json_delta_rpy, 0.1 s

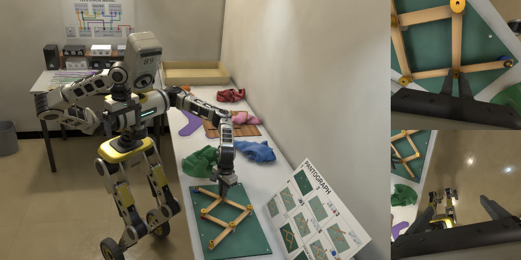R 329 -269 422, 0 0 -100, 0 -100 0, 110. L 544 68 62, 1 0 -100, -99 14 -1, 13. Base. Camera 1165 -800 999, -59 63 -51, 71 70 5

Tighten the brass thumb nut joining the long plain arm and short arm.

{"left": {"position": {"x": 0.0, "y": -0.1, "z": -2.1}, "rotation": {"roll": 0.0, "pitch": 0.0, "yaw": -12.5}}}
